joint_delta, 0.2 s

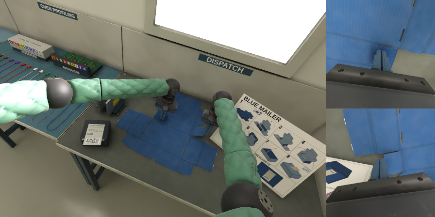R joints 62 17 -67 45 66 -98 16, 945 -195 50, -31 -5 -95, -17 99 0, 1. L joints 58 14 -68 56 63 -90 45, 912 58 23, -16 -1 -99, -14 99 1, 2. Torso joints 899. Base. Camera 321 -195 808, 61 27 -74, 53 -84 13

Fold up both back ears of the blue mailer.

R504493501514510493510505 L496494500488502510491505 T499 B500500500
